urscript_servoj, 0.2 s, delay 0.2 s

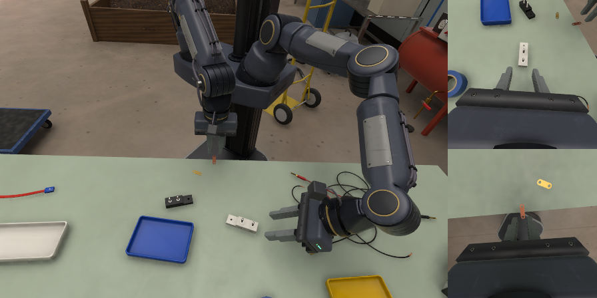R joints -44 75 4 66 -22 56 25, 422 211 34, 0 0 -100, 58 -82 0, 19. L joints 57 68 46 42 -16 83 -108, 546 464 46, 20 -68 -71, -96 -27 0, 42. Torso joints 519. Camera 830 495 525, -61 -38 -70, -57 82 5
servoj([-0.7715, 1.3035, 0.0761, 1.1515, -0.3779, 0.9776, 0.4443]) # right
rq_move(212) # right
servoj([1.0008, 1.1800, 0.7984, 0.7367, -0.2721, 1.4488, -1.8921]) # left
rq_move(158) # left
set_torso([0.519])

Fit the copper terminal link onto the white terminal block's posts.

servoj([-0.7682, 1.3179, 0.0719, 1.1572, -0.3809, 0.9567, 0.4462]) # right
